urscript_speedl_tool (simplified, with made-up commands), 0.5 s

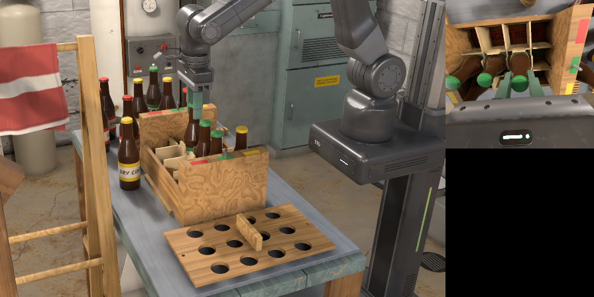R -55 526 1275, 0 100 0, -42 0 91, 29. Base. Camera 741, 1 44 90, 100 -3 0

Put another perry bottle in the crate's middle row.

speedl(in_tool([-0.001, -0.001, 0.044, 0.00, 0.00, 0.00]), a=5)
rq_move(212)
set_base([0.000, 0.000, 0.000])
